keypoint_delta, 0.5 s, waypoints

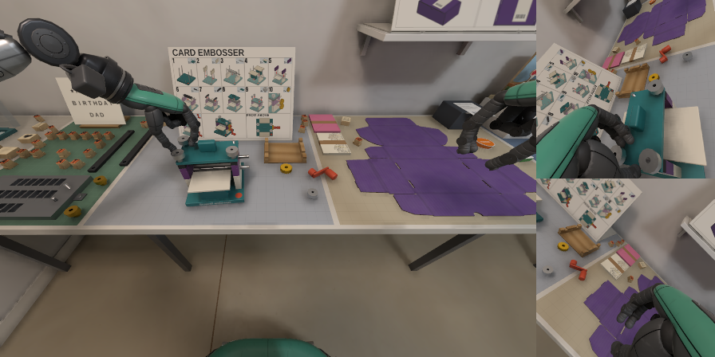R 338 175 224, 0 100 0, -20 0 98, 24, tips 15 27 125, 23 66 126, 6 67 126, -10 41 66, -21 39 59. L -201 243 348, 0 100 -1, -77 0 -64, 28, tips 15 -25 125, 23 -66 125, 7 -70 126, -10 -40 66, -21 -39 59. Base. Head 0 32. Camera 389, 0 72 69, 100 0 0

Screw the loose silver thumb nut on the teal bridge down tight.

R500500500502499496499500505t500501500i500500500r500500500l500500499 L501500528505500504498500498t500500500i500498501m500503499r500500499l499500499 B500500500 E501500
